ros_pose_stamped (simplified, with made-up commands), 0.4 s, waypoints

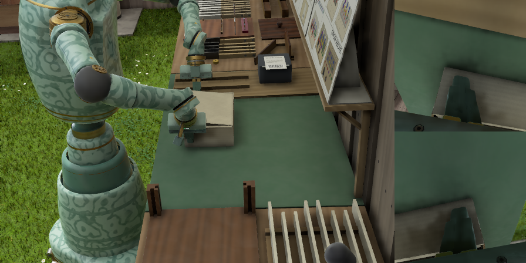R 402 -276 842, 0 48 -87, -100 1 1, 0. L 412 -9 840, 0 -47 -88, 100 -1 1, 0. Base. Camera 556 -1766 1759, -8 86 -51, 100 5 -7
right_pose: {position: {x: 0.4022, y: -0.2760, z: 0.8421}, orientation: {x: -0.679, y: 0.690, z: 0.178, w: 0.176}}
right_gripper: {position: 0.0000}
left_pose: {position: {x: 0.4116, y: -0.0089, z: 0.8401}, orientation: {x: 0.691, y: 0.680, z: -0.171, w: 0.174}}
left_gripper: {position: 0.0000}
base: {forward: 0.0000, left: 0.0000, turn_left: 0.000}

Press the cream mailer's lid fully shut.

right_pose: {position: {x: 0.4091, y: -0.2669, z: 0.8593}, orientation: {x: -0.678, y: 0.687, z: 0.186, w: 0.182}}
left_pose: {position: {x: 0.4169, y: -0.0175, z: 0.8597}, orientation: {x: 0.690, y: 0.677, z: -0.182, w: 0.179}}
left_gripper: {position: 0.0001}
base: {forward: -0.0004, left: 0.0005, turn_left: 0.000}
